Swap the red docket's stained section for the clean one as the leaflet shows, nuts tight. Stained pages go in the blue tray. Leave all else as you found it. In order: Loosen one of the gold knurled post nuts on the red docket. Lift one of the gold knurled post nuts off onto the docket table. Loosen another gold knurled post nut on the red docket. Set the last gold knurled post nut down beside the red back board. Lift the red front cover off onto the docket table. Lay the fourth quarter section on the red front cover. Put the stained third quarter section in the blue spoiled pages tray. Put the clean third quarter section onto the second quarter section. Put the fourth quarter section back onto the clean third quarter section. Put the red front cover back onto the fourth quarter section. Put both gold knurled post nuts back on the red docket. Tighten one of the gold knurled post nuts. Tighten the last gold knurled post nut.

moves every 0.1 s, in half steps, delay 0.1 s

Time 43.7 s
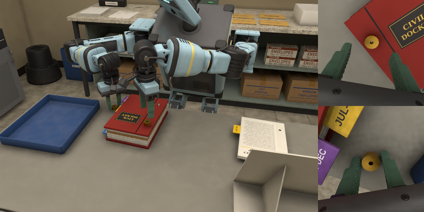C533 R448655491500600500411500454035e397610548 L487627440501600500460500592060e560588459

hold
hold
hold
R499488502e499488502 L500510500500502500480
R500472500 L500522500
R500448500 L502534501500502500500
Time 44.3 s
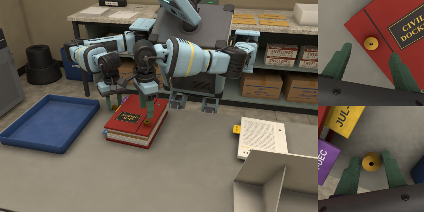C533 R448654491500600500411500454035e397608548 L487628440500600500461500592046e560589459

R500432500e499488494 L500542503502502501500e509518492
R500424500e503466492 L502542501502502501500
R500426500 L500536500500504500500
R500442497 L500526500
R500466500 L499520502500502500500
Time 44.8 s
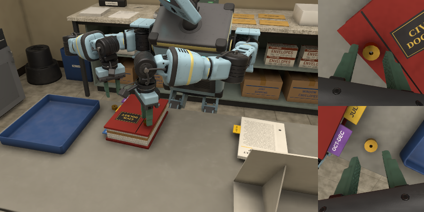C533 R448635491500600500411500454035e398600546 L487638440500600500463500593040e562593458

R500482500 L500508500
hold
R500500500
L500498500500500500460
hold
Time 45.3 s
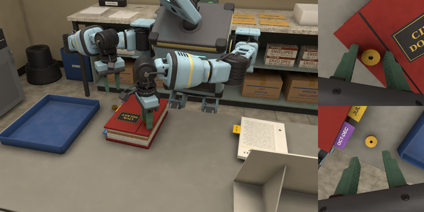C533 R448632491500600500411500454035e398599545 L487640441500600500464500593040e562594457

L500500500
hold
hold
hold
R492496494500516500530 L500500500500454500500
R482492487500532500540 L500500500500408500500
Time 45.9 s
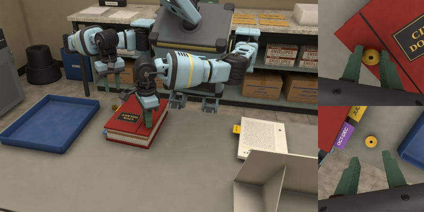C533 R448632491500600500409500458038e398599545 L487640441500600500452500587025e562594457

R470484480500538500540 L500500500500392500500e500496500
R460480473500538500540 L500500500500392500500
R457478468499538502540 L500500500500392500500
R457478468499538502529 L500500500500390500500e497494500
R466482475500536500500e502476501 L500500500500390500500e497492500
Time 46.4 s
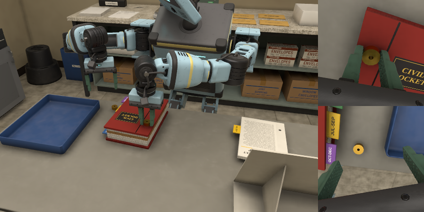C533 R437626484500600500400500493110e398598545 L487640441500600500400500504025e562593457

R478490486500540500500e501476506 L500500500502392501500
R489494494499562502500e500488503 L500500500502392501500
R497498498499584502500e502492501 L500500500500390500500
R501500498500592500500 L500500500500390500500
R500500500500594500500 L500500500500392500500e500492500
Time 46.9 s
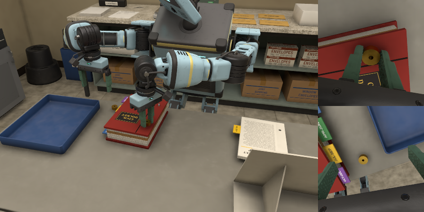C533 R434625482500600500411500547110e398594546 L487640441500600500438500422025e562592458

R500500500500594500500 L500500500502392501500
R500500500500596500500e500492503 L500500500502390501500
R500500500500596500500 L500500500501390498500
R500500500500594500500 L500500500503392500500e500494500
R500502500500594500500 L500500500502392501500
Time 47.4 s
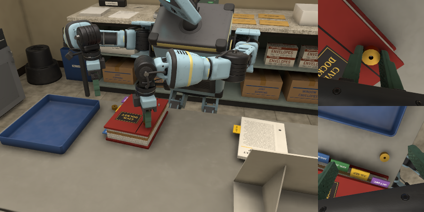C533 R434625482500600499482501598110e398593546 L487640441500600500535500406025e562591458

R500500500500588500500e501498498 L500500500500390500500e502492501
R500500500500554500500 L500500500500390500500
R500500500500520500500 L500500500502392501500e502490501
R500500500e501498498 L500500500502392501500
Re500492503 L500500500500390500500
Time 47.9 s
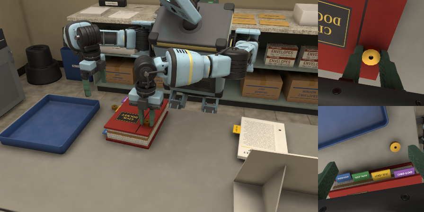C533 R434625482500600499533501594110e398592547 L487640441500600500600500492025e562588458

L500500500500390500500
L500500500500392500500
L500500500500392500500
L500500500500390500500e500488503
L500500500500390500500
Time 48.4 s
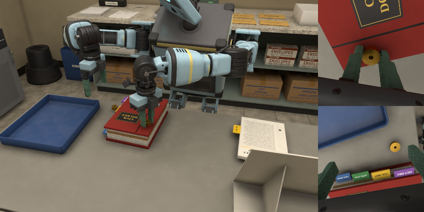C533 R434625482500600499533501594110e398591547 L487640441500600500557500582025e562586459

L500500500500398500500
L500500500500436500500
hold
hold
hold
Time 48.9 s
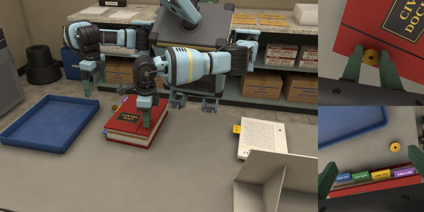C533 R434625482500600499533501594110e398591547 L487640441500600500512500599025e562586459

L500500500500546500510e500500500
L500500500500592500508
L500500500500608500500
L500500500500608500500e501508498
L500500500500608500500
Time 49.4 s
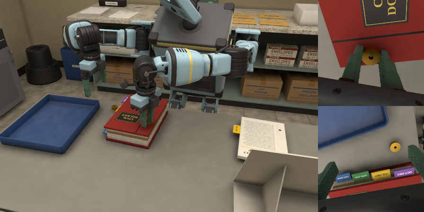C533 R434625482500600499533501594110e398591547 L487640440500600500577500564032e562587458

L499500502500608500500e500502500
L500500500500608500500
L500500500500608500500
L500502500500610500500
L500500500500610500500e500504500
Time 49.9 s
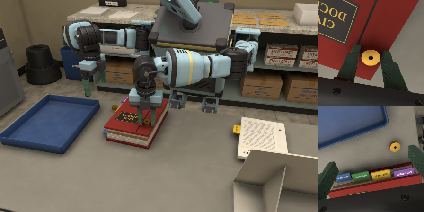C533 R434625482500600499533501594110e398591547 L487640441500600500594500467033e562590458

L500500500500608500500
L500498500500608500500
L500498500500608500500e500504500
L500500500500608500500
L500502500500608500500
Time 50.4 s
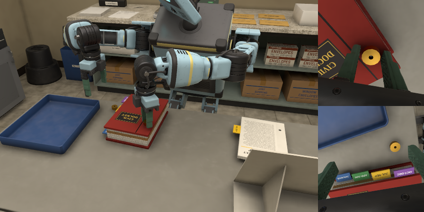C533 R434625482500600499533501594110e398591547 L487639441500600500521500402033e562591458

L500502500500608500500e500502500
L500500500499610502500
L500500500499610502500
L500502500500608500500e500504500
L500500500498608499500
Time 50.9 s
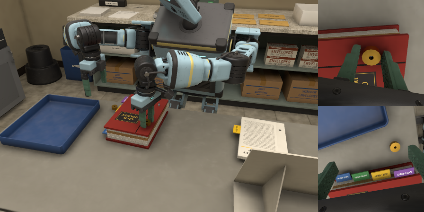C533 R434625482500600499533501594110e398591547 L487640441500600500434500425033e562592457

L500498500498608499500
L500500500500608500500e500504500
L500500500502608501500
L500500500500608500500e500502500
L500500500499608502500
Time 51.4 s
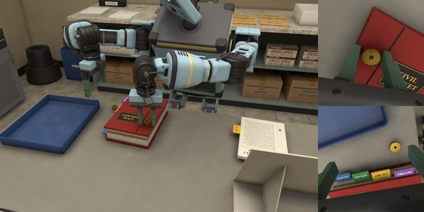C533 R434625482500600499533501594110e398591547 L487640441500600501402500518033e562593457

L500500500499610502500e501498498
L500500500500610500500
L498500499500594500466
L500502500500516500500
L500500500500434500500e500494500
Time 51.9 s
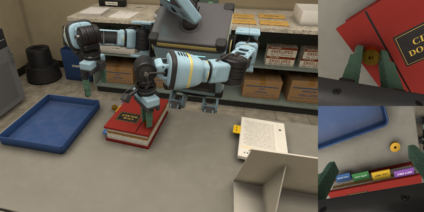C533 R434625482500600499533501594110e398591547 L487640441500600500453500588024e562594457

L500500500500398500500
L500500500500392500500
L500500500500390500500e500494500
L500500500500390500500
L500500500500390500500
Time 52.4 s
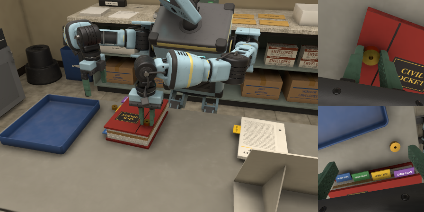C533 R434625482500600499533501594110e398591547 L487640440500600500401500512024e562593457

L500500500500392500500
Re500502500 L500500500500392500500e499492502
L500500500500390500500
L500500500500390500500
L500500500502392501500e498494499
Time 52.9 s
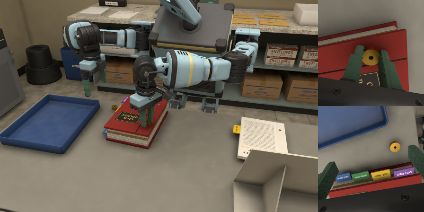C533 R434625482500600499533501594110e398591547 L487640441500600500439500421024e562592458

L500500500502392501500
L500500500502390501500
L500500500502390501500e498494499
L500500500502390501500
L500500500502392501500
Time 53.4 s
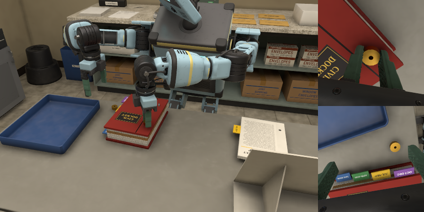C533 R434625482500600499533501594110e398591547 L487640441500600499537499407024e562591458

Re500500500 L500500500502392501500e499492502
L500500500502390501500
L500500500502390501500
L500500500502392501500e500494500
L500500500502392501500
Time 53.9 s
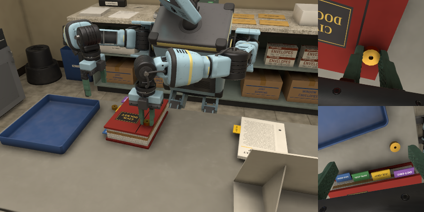C533 R434625482500600499533501594110e398591547 L487640441500600500599500484024e562589458

L500500500502390501500
L500498500502390501500e502490501
L500498500500390500500
L500498500500392500500
L500498500500392500500e500490503
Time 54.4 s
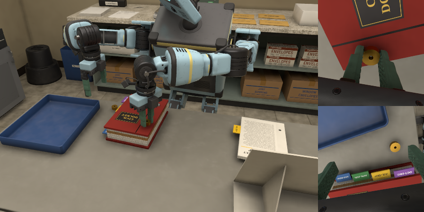C533 R434625482500600499533501594110e398591547 L487640441500600500564500577024e562587459

L500498500500398500500
L500498500500436500500
L500498500500478500500
hold
hold
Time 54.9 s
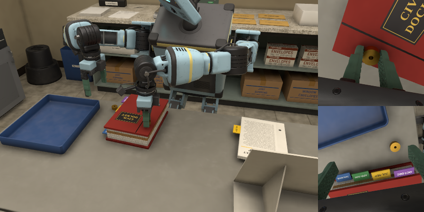C533 R434625482500600499533501594110e398591547 L487640441500600500510500599024e562586459

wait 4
L500498500500546500510
L500498500500592500500e500500500
L500498500500608500500
L499500502500608500500
L502502501500608500500
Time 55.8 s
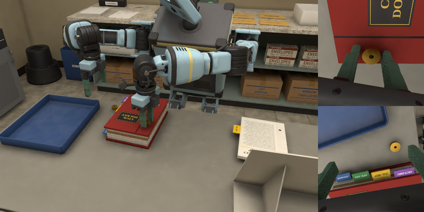C533 R434625482500600499533501594110e398591547 L487639440500600500560500580034e562586459

L501500498500608500500e501506498
L500500500500610500500
L499502502500610500500
L500502500500610500500e498506499
L501500498500608500500
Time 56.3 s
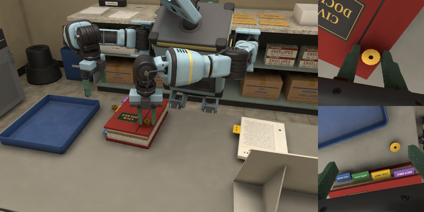C533 R434625482500600499533501594110e398591547 L487639441500600500599500489034e562589458

L500498500500608500500
L500500500500608500500e500504500
Re500508497 L500500500500608500500
L500502500500610500500
L500502500500610500500e501504498
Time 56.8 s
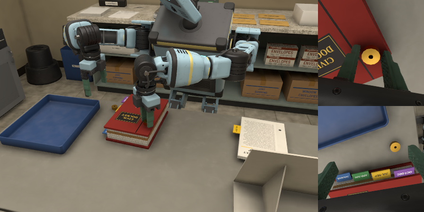C533 R434625482500600499533501594110e398591547 L487639441500600500542500409034e562590458

L500498500499608502500
L500498500499608502500
L500500500500610500500e500502500
L500500500498610499500
L500500500500608500500
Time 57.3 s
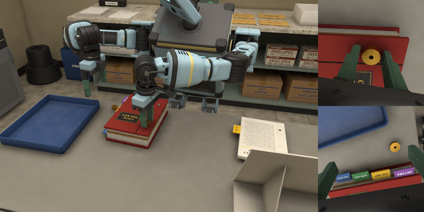C533 R434625482500600499533501594110e398592547 L487639441500600500443500418034e562592458

L499502502500608500500e500506500
L500500500500608500500
L500500500500610500500e497500500
L500500500500610500500
L500500500499608502500
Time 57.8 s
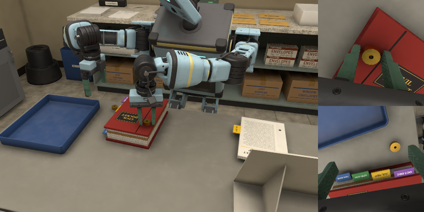C533 R434625482500600499533501594110e398592547 L487639440500600500402500517034e562593458

L500502500499608502500e504500498
L500500500500608500500
L500498500500594500466
L500500500500518500500
L500500500500436500500e500498500
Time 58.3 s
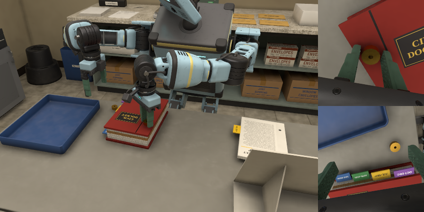C533 R434625482500600499533501594110e398592547 L487639441500600500452500588025e562594457

L500500500500398500500
L500500500500390500500e500496500
L500500500500390500500
L500500500500390500500e504492501
L500500500500392500500
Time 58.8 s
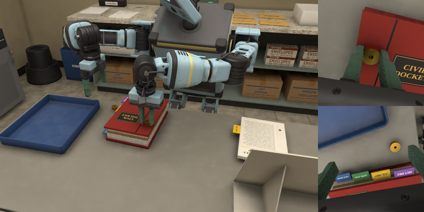C533 R434625482500600499533501594110e398592547 L487639441500600500402500522024e562593457

L500500500500392500500
L500500500500390500500e497496500
L500500500500390500500
L500500500502392501500
L500500500502392501500e501492498
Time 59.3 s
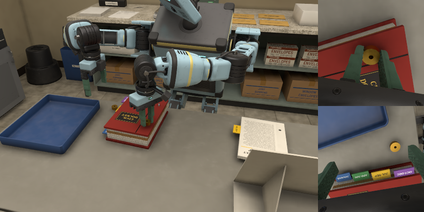C533 R434625482500600499533501594110e398591547 L487639441500600500431500427024e562592458

L500500500500390500500
L500500500500390500500
L502500501502390501500e501494498
L502500501502392501500
L502500501502392501500
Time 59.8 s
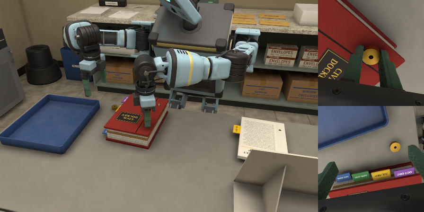C533 R434625482500600499533501594110e398592547 L487639441500600500528500404024e562590458

Re500502500 L500500500502390501500e499494502
L500500500502390501500
L500500500502390501500
L502500501502392501500e503490500
L500500500502392501500
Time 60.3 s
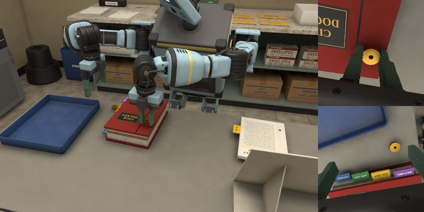C533 R434625482500600499533501594110e398591547 L487639440500600500597500475024e562589458

L500500500502390501500
L500500500500390500500
L499500502500392500500e500490503
L499500502502392501500
L500498500502390501500
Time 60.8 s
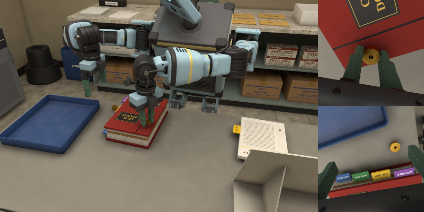C533 R434625482500600499533501594110e398591547 L487639440500600500571500570024e562587459

L500498500500398500500e500488503
L500498500500436500500
hold
hold
hold
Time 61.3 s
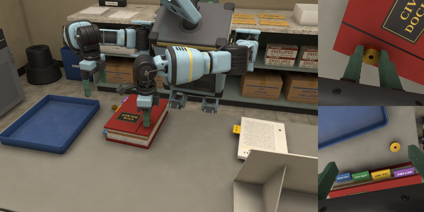C533 R434625482500600499533501594110e398591547 L487639441500600500510500600024e562585459

L500500500500546500510
L500500500500592500500
L500500500500608500500e501508498
L500500500500608500500
L500500500500608500500e503504500
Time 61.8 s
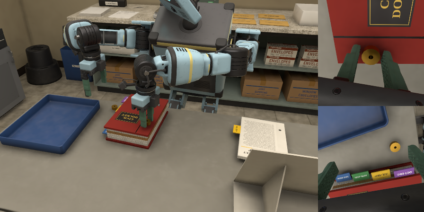C533 R434625482500600500533500594110e398591547 L487639441500600500568500573034e562587458

L500500500500610500500
L500500500500610500500
L500500500500608500500e501508498
L500500500500608500500
L500500500500610500500e503504500
